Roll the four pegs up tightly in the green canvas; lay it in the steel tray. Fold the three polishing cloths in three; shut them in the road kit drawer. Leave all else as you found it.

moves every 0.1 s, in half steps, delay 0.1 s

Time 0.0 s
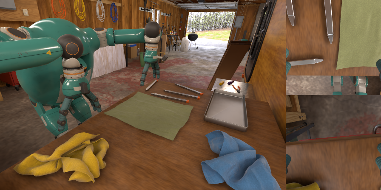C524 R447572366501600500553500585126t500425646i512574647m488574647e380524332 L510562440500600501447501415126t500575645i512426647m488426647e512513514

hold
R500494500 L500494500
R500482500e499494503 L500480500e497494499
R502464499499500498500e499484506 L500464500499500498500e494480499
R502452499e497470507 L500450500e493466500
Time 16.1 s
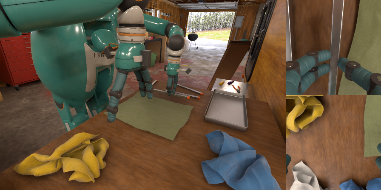C524 R494542337501600500553500585126t500425646i512574647m488574647e423498315 L536573428500600500458500409009t500514645i512489647m488488646e543504502

L500496500
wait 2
L500498496500504500500
L499498491500510500500
L497496488500516500500
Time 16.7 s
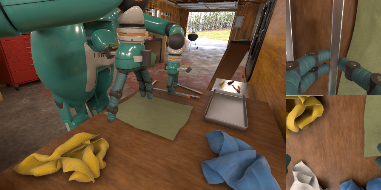C524 R494542337501600500553500585126t500425646i512574647m488574647e423498315 L536572428500600500457500410009t500514645i512489647m488488646e543503501

L496496486500520500500
L496494482500524500500
L496494479500526500500
L498494478500528500500
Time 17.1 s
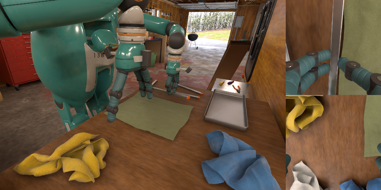C524 R494542337501600500553500585126t500425646i512574647m488574647e423498315 L535571425500600500447500415009t500514645i512489647m488488646e543503498

L497496476500530500500
L496496474500532500500
L494496475500534500500
L494494475500534500500
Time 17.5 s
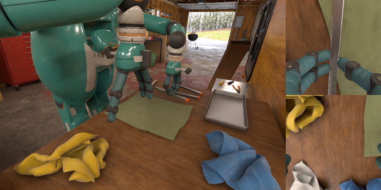C524 R494542337501600500553500585126t500425646i512574647m488574647e423498315 L534570419500600500427500432009t500514645i512489647m488488646e543502493

L496494474500532500500
L495496473500532500500
L496498474500532500500
L496498474500532500500
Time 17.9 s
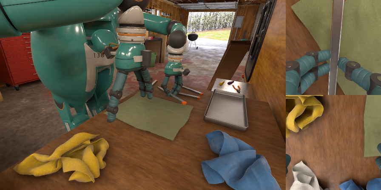C524 R494542337501600500553500585126t500425646i512574647m488574647e423498315 L533569414500600500412500452009t500514645i512489647m488488646e543502487

L495498477499530498500
L494500475499530498500
L495502473500530500500
L492504472500530500500
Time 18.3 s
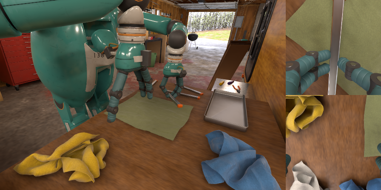C524 R494542337501600500553500585126t500425646i512574647m488574647e423498315 L532569408500600500403500474009t500514645i512489647m488488646e543501481

L492506472500532500500
L493508469500534500500
L493508469498534501500
L493508469498534501500
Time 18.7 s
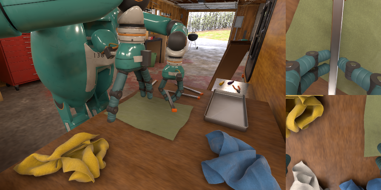C524 R494543337501600500553500585126t500425646i512574647m488574647e423498315 L531570403500600500400500495009t500514645i512489647m488488646e541502475

L493510469499534498500
L491510470499532498500
L492510472500530500500
L493510474500528500500
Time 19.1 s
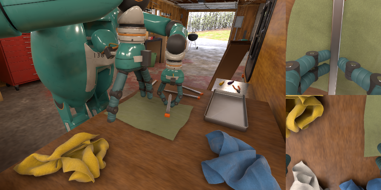C524 R494543337501600500553500585126t500425646i512574647m488574647e423498315 L529572395500600500403500524009t500514645i512489647m488488646e539502468

L494510475500526500500
L493508478500524500500t500486494i500512495
L496508482500520500500
L496506486499516498500
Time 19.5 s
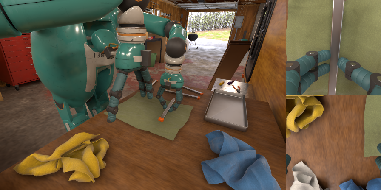C524 R494543337501600500553500585126t500425646i512574647m488574647e423498315 L528574390500600500409500541009t500514645i512489647m488488646e537503462

L496504490499512498500
L499502494
hold
L500500500
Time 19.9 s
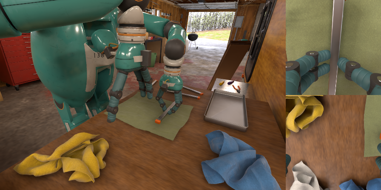C524 R494542337501600500553500585126t500425646i512574647m488574647e423498315 L527575387500600500414500551009t500514645i512489647m488488646e536503460

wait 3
L500502500
L500504500501500502500
L500506500
L500506500
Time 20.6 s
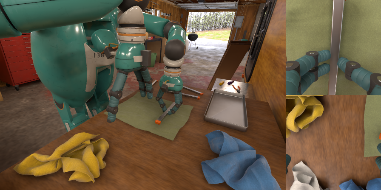C524 R494543337501600500553500585126t500425646i512574647m488574647e423498315 L527576387500600500414500551009t500514645i512489647m488488646e536504460

L500506500
L500508500
L498508501
L498508501
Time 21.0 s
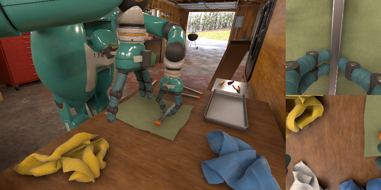C524 R494543337501600500553500585126t500425646i512574647m488574647e423498315 L527577387500600500414500551009t500514645i512489647m488488646e536505460

L500506500
L502506499
L500506500
L500506500
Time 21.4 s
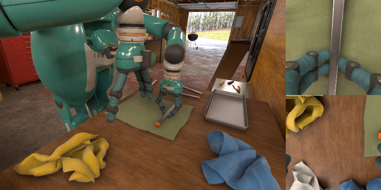C524 R494543337501600500553500585126t500425646i512574647m488574647e423498315 L527579387500600500414500551009t500514645i512489647m488488646e535505460

L500500500
hold
hold
hold
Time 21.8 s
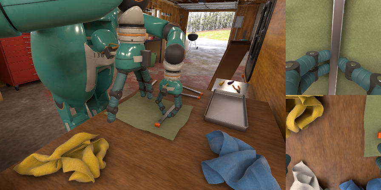C524 R494543337501600500553500585126t500425646i512574647m488574647e423498315 L527579387500600500414500551009t500514645i512489646m488488646e535506460

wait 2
L500498500
Lt500489496i500508497m500507497
L500496500t500498499i500499499m500499499
Lt500506500i500492500m500492500
L500494500t500508500i500491500m500491500
L500494500t500508500i500492500
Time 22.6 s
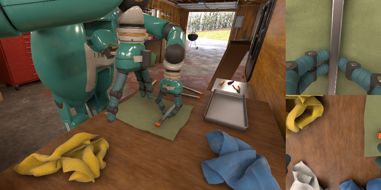C524 R494542337501600500553500585126t500425646i512574647m488574647e423498315 L527579388500600500414500551013t500516645i512486646m488486646e535505460

L500496500t500504500i500496500
Lt500501500m500499500
hold
hold
L500490500t500501500i500498500m500498500
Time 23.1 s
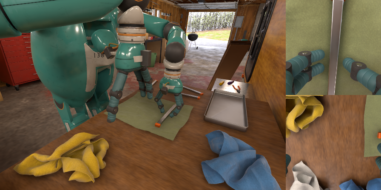C524 R494543337501600500553500585126t500425646i512574647m488574647e423498315 L527578388500600500414500551027t500523645i512479646m488479646e536505460

L501478502500498500500
L502470503499496498500
L501472506499494498500
L501476506500494500500
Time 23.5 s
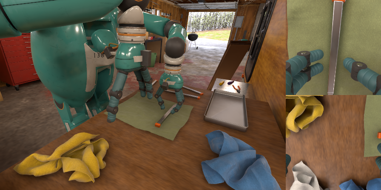C524 R494542337501600500553500585126t500425646i512574647m488574647e423498315 L527573388500600500413501549029t500524645i512477647m488477646e537503461

L503482508500492500500
L504488510500490500500
L506492513500488500500
L508492516500484500500
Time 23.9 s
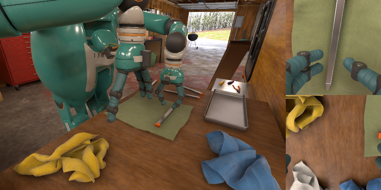C524 R494543337501600500553500585126t500425646i512574647m488574647e423498315 L528570390501600500410501543030t500524645i512477647m488477646e538500463

L510494520501482502500
L513494525501478502500
L512494528500476500500
L513494529500474500500
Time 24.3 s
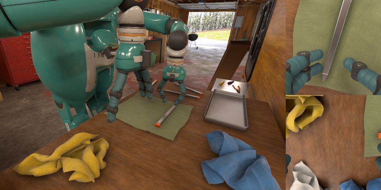C524 R494543337501600500553500585126t500425646i512574647m488574647e423498315 L530568394500600500405500531030t500524645i512477647m488477646e540500467

L515494528500472500500
L517496532500470500500
L517496534500470500500
L518496536500470500500
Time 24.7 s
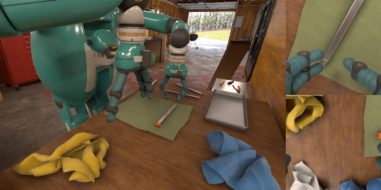C524 R494543337501600500553500585126t500425646i512574647m488574647e423498315 L533567402500600500400500508030t500524645i512477647m488477646e542499474

L518496536500468500500
L518496536500466500500
L520498537501466502500
L520498537501468502500
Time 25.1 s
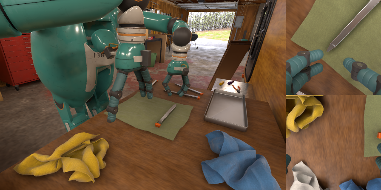C524 R494543337501600500553500585126t500425646i512574647m488574647e423498314 L537566408501600500401501486030t500524645i512477647m488477646e543498482

L519498538500468500500
L519498538500468500500
L518498536500470500500
L518498533500470500500
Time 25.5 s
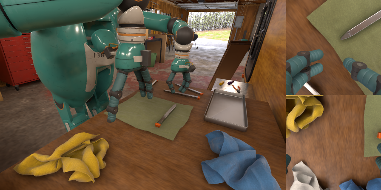C524 R494543337501600500553500585126t500425646i512574647m488574647e423498314 L541566418500600500409500459030t500524645i512477647m488477646e544498491

L518500533500470500500
L518502536500470500500
L519502538500470500500
L520504539500468500500
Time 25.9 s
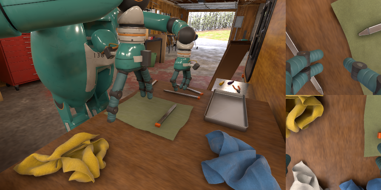C524 R494543337501600500553500585126t500425646i512574647m488574647e423498314 L545566425501600500420500440030t500524645i512477647m488477646e544497498

L521508541500466500500
L522510543500466500500
L521510541501468502500
L518510536500472500500
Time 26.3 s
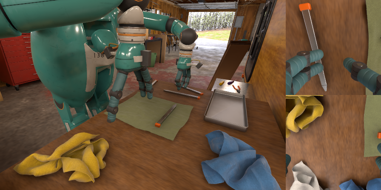C524 R494543337501600500553500585126t500425646i512574647m488574647e423498314 L550567435501600500438500422030t500524645i512477647m488477646e543497507

L516512533500476500500
L512514523500482500500
L508516516500488500500
L505522508
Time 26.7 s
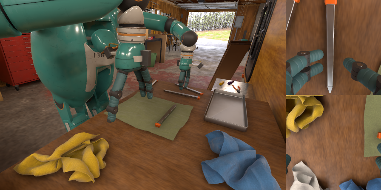C524 R494542337501600500553500585126t500425646i512574647m488574647e423498314 L553570440500600500451500413030t500524645i512477647m488477646e542497513

L502526503
L500528500
L500522500
L500514500
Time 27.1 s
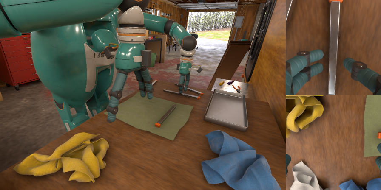C524 R494543337501600500553500585126t500425646i512574647m488574647e423498315 L553576442500600500453500412030t500524645i512477647m488477646e541499513

hold
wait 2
L500502500
L500506500
L500510500
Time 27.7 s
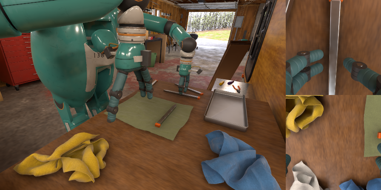C524 R494542337501600500553500585126t500425646i512574647m488574647e423498315 L553577442501600500453500412030t500524645i512477647m488477646e541500513

L500510500
L500508500
L500506500
L500504500
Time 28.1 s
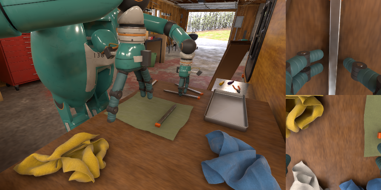C524 R494543337501600500553500585126t500425646i512574647m488574647e423498315 L553579442500600500453500412030t500524645i512477647m488477646e541502513

hold
hold
Lt500497500i500504500m500504500
Lt500496500i500505500
Lt500496500i500505500m500505500
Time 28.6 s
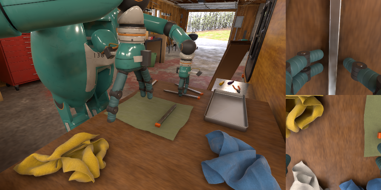C524 R494543337501600500553500585126t500425646i512574647m488574647e423498315 L553579441500600500453500412028t500523645i512478647m488478646e541502513

Lt500496500i500505500m500505500
Lt500496500i500505500m500505500
Lt500496500i500505500m500505500
Lt500496500i500505500m500505500
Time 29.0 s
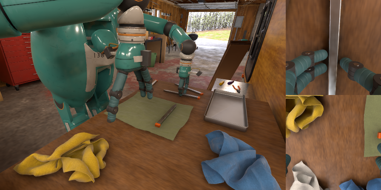C524 R494543337501600500553500585126t500425646i512574647m488574647e423498315 L553579441500600500453500412017t500518645i512484647m488484646e541502513

Lt500496500i500505500m500505500
Lt500501500i500501500m500505500
Lt500497499i500503499m500502499
Lt500491496i500507497m500506497
